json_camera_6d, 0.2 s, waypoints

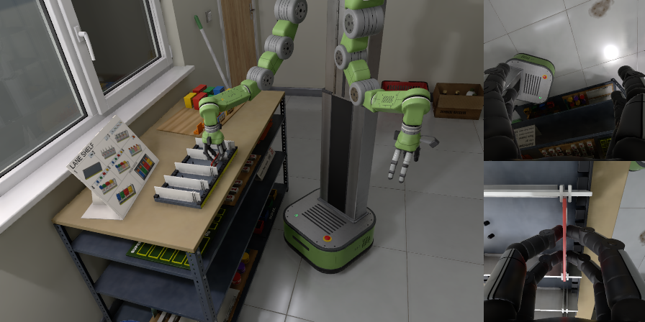R -117 -13 1616, 7 82 57, 95 12 -29, 0, tips 19 -6 146, 18 8 147, -18 7 146, -18 -7 146. L 577 21 1273, 10 82 56, -63 49 -60, 126, tips 18 74 147, 18 -74 147, -18 -74 147, -18 74 147. Base. Camera 957, -10 -82 -56
{"right": {"position": [-0.117, -0.013, 1.616], "rotation": [0.304, -0.562, 0.769, 0.950, 0.116, -0.291], "gripper": 0.000, "thumb": [0.019, -0.006, 0.146], "index": [0.018, 0.008, 0.147], "middle": [-0.018, 0.007, 0.146], "ring": [-0.018, -0.007, 0.146]}, "left": {"position": [0.577, 0.021, 1.273], "rotation": [0.769, 0.292, -0.570, -0.632, 0.487, -0.603], "gripper": 0.126, "thumb": [0.018, 0.074, 0.147], "index": [0.018, -0.074, 0.147], "middle": [-0.018, -0.074, 0.147], "ring": [-0.018, 0.074, 0.147]}, "base": [0.000, 0.000, 0.000]}

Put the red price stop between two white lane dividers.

{"right": {"position": [-0.115, 0.000, 1.625], "rotation": [0.304, -0.561, 0.769, 0.950, 0.116, -0.291], "gripper": 0.000, "thumb": [0.019, 0.010, 0.138], "index": [0.018, -0.015, 0.134], "middle": [-0.018, -0.016, 0.134], "ring": [-0.018, 0.014, 0.134]}, "left": {"position": [0.578, 0.022, 1.273], "rotation": [0.762, 0.298, -0.575, -0.640, 0.484, -0.597], "gripper": 0.126, "thumb": [0.018, 0.074, 0.147], "index": [0.018, -0.074, 0.147], "middle": [-0.018, -0.074, 0.147], "ring": [-0.018, 0.074, 0.147]}, "base": [0.000, 0.000, -0.001]}
